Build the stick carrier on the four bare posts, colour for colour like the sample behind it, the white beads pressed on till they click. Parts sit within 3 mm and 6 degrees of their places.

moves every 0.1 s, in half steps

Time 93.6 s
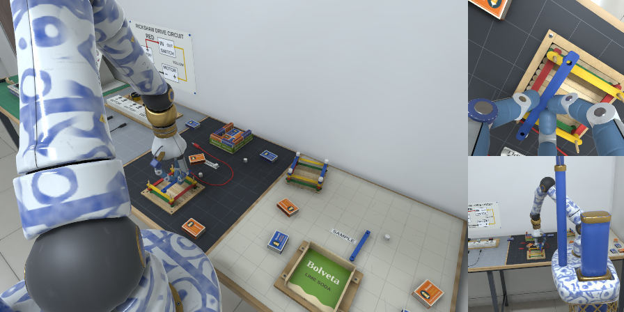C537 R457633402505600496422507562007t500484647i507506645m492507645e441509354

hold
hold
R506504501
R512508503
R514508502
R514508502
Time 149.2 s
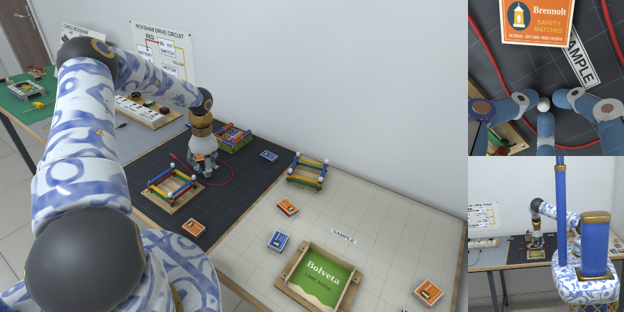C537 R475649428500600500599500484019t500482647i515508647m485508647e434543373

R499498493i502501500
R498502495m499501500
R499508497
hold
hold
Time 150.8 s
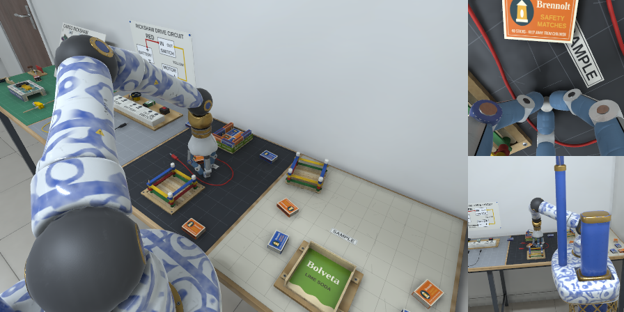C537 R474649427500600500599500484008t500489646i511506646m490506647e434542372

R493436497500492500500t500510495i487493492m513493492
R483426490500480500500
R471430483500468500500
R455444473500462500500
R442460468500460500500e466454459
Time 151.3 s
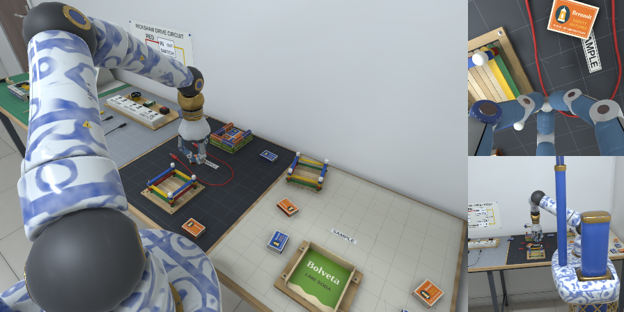C537 R468632424500600501600500505007t500489646i511506646m490505646e430528364

R435478465498460499500e461464459
R432490461498462499500e465470460
R430498460497462501500e469470462
R429500458497462501500e472472464
R431502459500460500500e475474463
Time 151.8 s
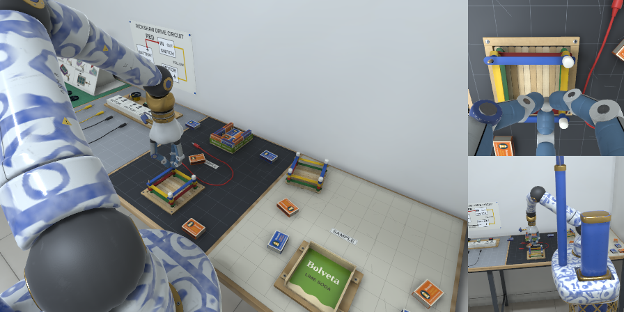C537 R450629414500600500592500540007t500489646i511506646m490505646e421519354

R432508461500464500500e476482465
R441518465500474500500e477494477
R453526473497484501500
R474520484
R492508494500498500500
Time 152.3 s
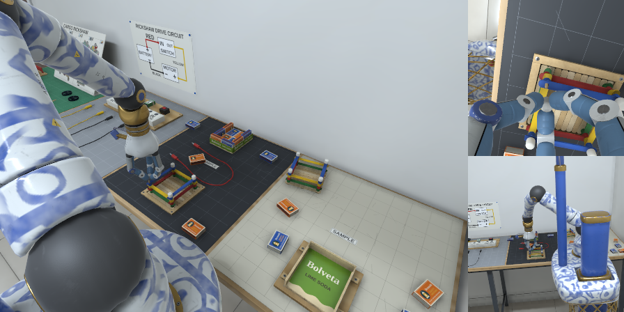C537 R436633406500600500581500558007t500489646i511506646m490505646e416517348

hold
R500498500
R499500502
R497504503
R494508504
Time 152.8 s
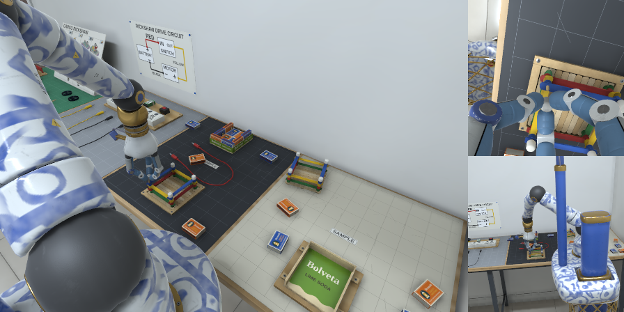C537 R436634406500600500581500558007t500489646i511506646m490505646e416517348

R493510506
R494510504
R497508501
R500508500
R500510500
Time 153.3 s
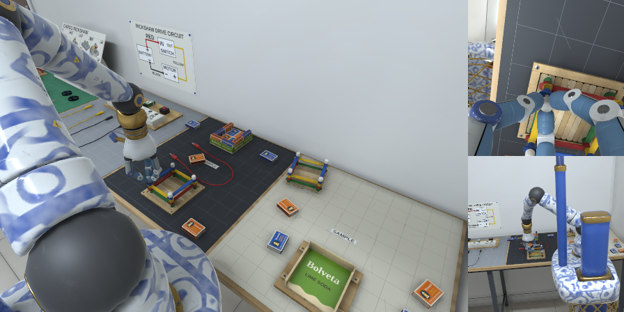C537 R435636407500600500581500558007t500489646i511506646m490505646e415519349

R500512500
R500510500
R500508500
R500506500
hold
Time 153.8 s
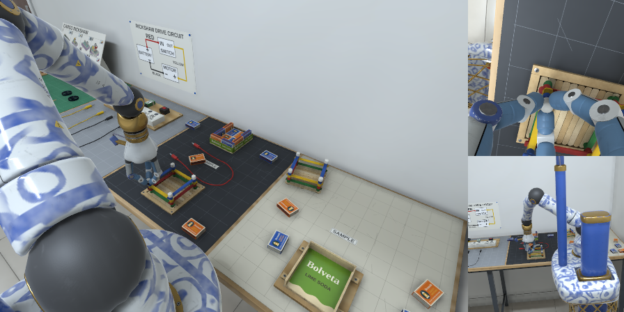C537 R435638407500600500581500558007t500489646i511506646m490505646e415520350

hold
R500500500t500507496i490496495m510496495
Rt500503499i496498499m503498499
Rt500499500i501500500m499500500
R500500500t500498500i501500500m499500500
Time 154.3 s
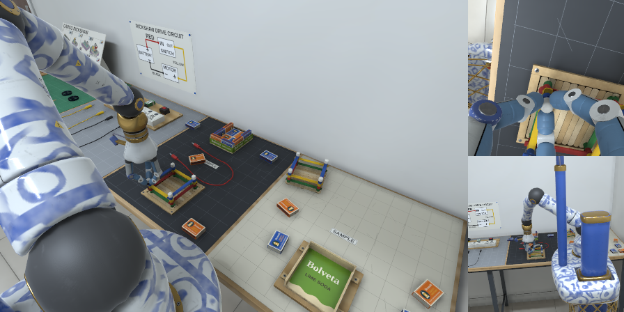C537 R434638407500600500581500558009t500488646i512506646m489506646e415520350

R500494500t500498500i501501500m499501500
R502490501t500498500i502501500m498501500
R502490501t500498500i502502499m498501499
R500496500i502501499
Rt500498500i501501500m498501500
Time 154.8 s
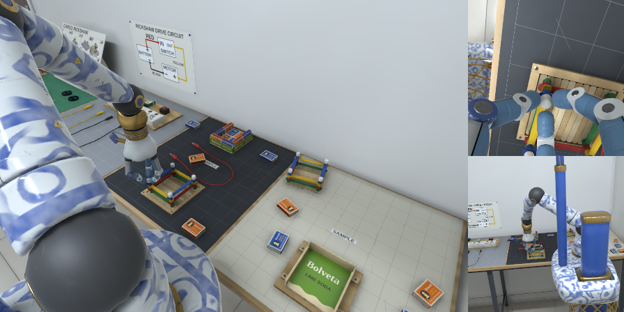C537 R435637407500600500581500558014t500485646i514508646m487507646e415519350

Rt500498500
Rt500502500i499500501m501500501
Rt500504501i497499501m503499501
Rt500504500i496498500m504498500
Rt500505500i496498500m504498500
Rt500506500i495497500m505497500
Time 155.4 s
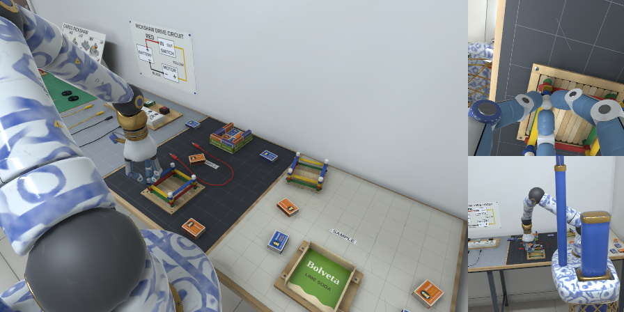C537 R435637407500600500581500558010t500488647i512507647m489507647e415519350

Rt500501500i499500500m501500500
Rt500507496i490494494m510494494
Rt500515490i481489486m520488486
Rt500519488i477487483m523486482
R500504500t500512492i485492490m515491489
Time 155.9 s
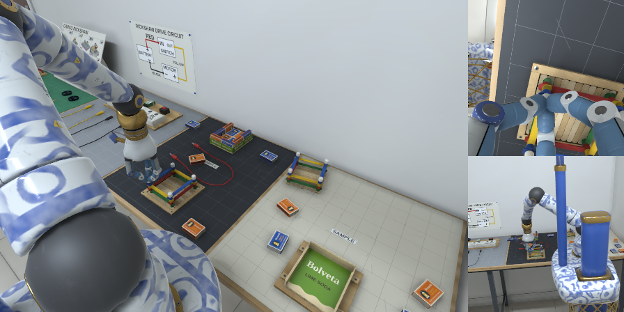C537 R435636407500600500581500558000t500494644i508504644m494504645e415519350

R500510500t500509495i487492491m513492491
R500514500i486492490m514492490
R501518498t500510494i485491489m515491489
R500520500
R500522500t500512493i483490488m517490488
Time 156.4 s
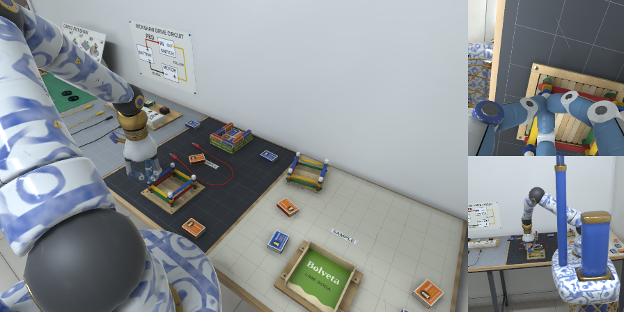C537 R435637407500600501581500558000t500493644i508504644m493504644e416519350

R498524499t500513493i482490487m518490487
Ri481489487m519489487
Rt500514492i480489486m520489486
Ri479488485m521488485
R500520500m520488485
R500510500t500504496i489494492m510494492
R498494499t500484501i509505500m490506500
R500468496t500471503i523514502m476514502
R502442490t500469504i526516503m474516504
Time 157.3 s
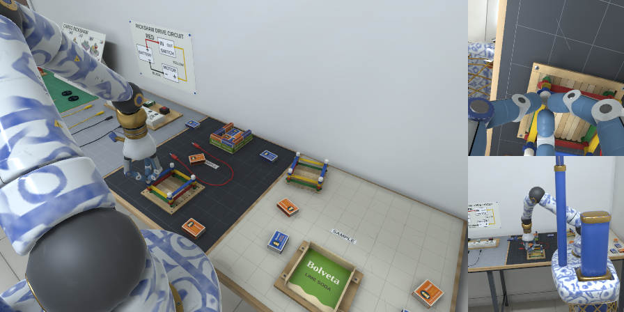C537 R434636407500600500581500558007t500486643i509505643m491505643e416517348

R506426476t500481502i519511503e504454456
R508418466t500493500i509505501m491505501e507446444
R510422448t500499500e513440436
R512432438e521440433
R512448442e522452440
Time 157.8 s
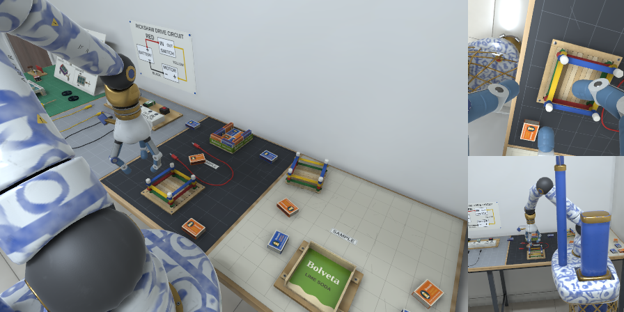C537 R436616398500600501581500558060t500462646i533519647m468519647e419503333

R509464454e518466453
R506482472e509484474
R502494490
hold
hold
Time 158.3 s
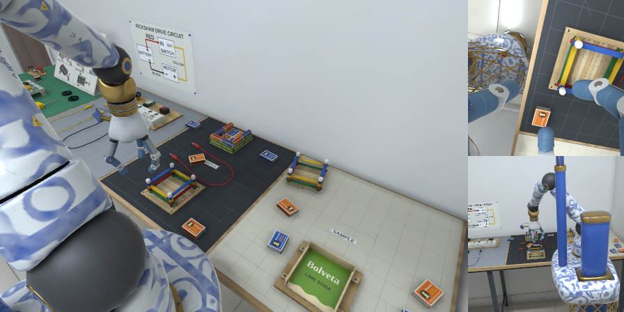C537 R438610390500600500581500558060t500462646i533519647m467519647e422498326

hold
hold
hold
hold
hold
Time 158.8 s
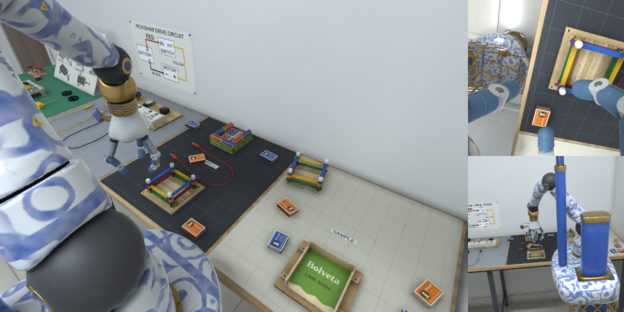C537 R438610390500600500581500558060t500462646i533519647m467519647e422498327

hold
hold
hold
hold
hold
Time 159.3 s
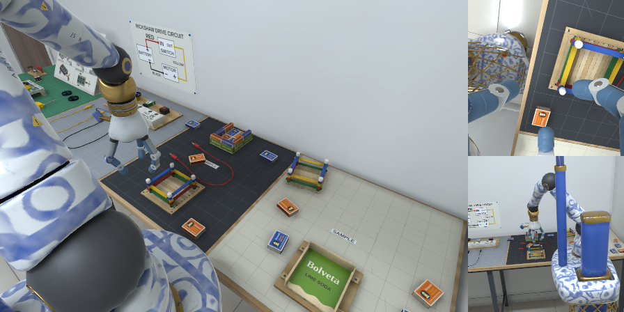C537 R438610390500600500581500558060t500462646i533519647m467519647e422498327

done
